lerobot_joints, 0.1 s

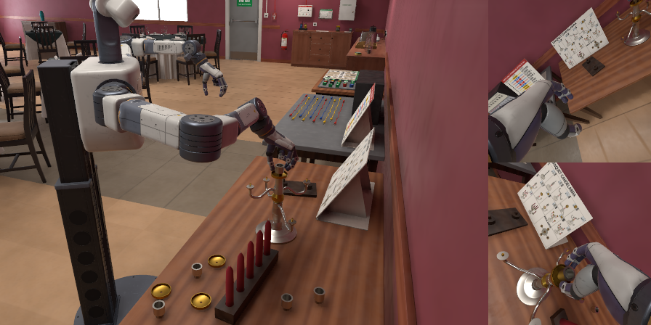R joints 87 53 -92 112 53 -70 66, 573 -207 261, -1 -1 -100, 100 0 -1, 34, tips 15 22 124, 24 71 125, 6 71 125, -10 42 57, -22 42 52. L joints 39 105 -32 120 106 -54 -4, 429 400 373, 0 0 -100, -91 42 0, 55, tips 15 -12 125, 24 -82 125, 6 -82 126, -10 -40 66, -21 -39 59. Torso joints 719. Base. Camera 222 -1291 769, 19 90 -40, 98 -20 2
{"right_j1.pos": 87.3, "right_j2.pos": 53.1, "right_j3.pos": -92.4, "right_j4.pos": 112.3, "right_j5.pos": 53.4, "right_j6.pos": -69.5, "right_j7.pos": 66.2, "right_grip.pos": 35, "right_thumb_x.pos": 14.7, "right_thumb_y.pos": 22.1, "right_thumb_z.pos": 124.4, "right_index_x.pos": 23.8, "right_index_y.pos": 71.0, "right_index_z.pos": 125.2, "right_middle_x.pos": 6.0, "right_middle_y.pos": 71.2, "right_middle_z.pos": 125.2, "right_ring_x.pos": -10.0, "right_ring_y.pos": 42.2, "right_ring_z.pos": 56.8, "right_little_x.pos": -22.2, "right_little_y.pos": 41.9, "right_little_z.pos": 52.4, "left_j1.pos": 38.6, "left_j2.pos": 104.5, "left_j3.pos": -32.0, "left_j4.pos": 119.8, "left_j5.pos": 106.2, "left_j6.pos": -53.9, "left_j7.pos": -4.5, "left_grip.pos": 58, "left_thumb_x.pos": 14.7, "left_thumb_y.pos": -12.1, "left_thumb_z.pos": 124.7, "left_index_x.pos": 24.1, "left_index_y.pos": -82.2, "left_index_z.pos": 125.4, "left_middle_x.pos": 6.4, "left_middle_y.pos": -82.4, "left_middle_z.pos": 125.6, "left_ring_x.pos": -10.2, "left_ring_y.pos": -40.4, "left_ring_z.pos": 66.0, "left_little_x.pos": -21.3, "left_little_y.pos": -39.4, "left_little_z.pos": 59.2, "t1.pos": 719.1, "forward.pos": 0.0, "left.pos": 0.0, "turn_left.pos": 0.0}

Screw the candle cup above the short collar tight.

{"right_j1.pos": 89.6, "right_j2.pos": 57.3, "right_j3.pos": -95.7, "right_j4.pos": 108.9, "right_j5.pos": 67.0, "right_j6.pos": -52.7, "right_j7.pos": 36.2, "right_grip.pos": 37, "right_thumb_x.pos": 14.9, "right_thumb_y.pos": 21.5, "right_thumb_z.pos": 124.4, "right_index_x.pos": 23.7, "right_index_y.pos": 71.6, "right_index_z.pos": 125.2, "right_middle_x.pos": 5.9, "right_middle_y.pos": 71.7, "right_middle_z.pos": 125.2, "right_ring_x.pos": -10.0, "right_ring_y.pos": 40.8, "right_ring_z.pos": 61.3, "right_little_x.pos": -21.2, "right_little_y.pos": 40.0, "right_little_z.pos": 56.7, "left_j1.pos": 38.5, "left_j2.pos": 104.4, "left_j3.pos": -32.2, "left_j4.pos": 119.8, "left_j5.pos": 106.1, "left_j6.pos": -53.7, "left_j7.pos": -4.6, "left_grip.pos": 58, "left_thumb_x.pos": 14.6, "left_thumb_y.pos": -12.1, "left_thumb_z.pos": 124.8, "left_index_x.pos": 24.1, "left_index_y.pos": -82.3, "left_index_z.pos": 125.3, "left_middle_x.pos": 6.3, "left_middle_y.pos": -82.4, "left_middle_z.pos": 125.6, "left_ring_x.pos": -10.3, "left_ring_y.pos": -40.3, "left_ring_z.pos": 66.0, "left_little_x.pos": -21.6, "left_little_y.pos": -39.4, "left_little_z.pos": 58.5, "t1.pos": 720.7, "forward.pos": -0.1, "left.pos": -0.1, "turn_left.pos": 0.0}
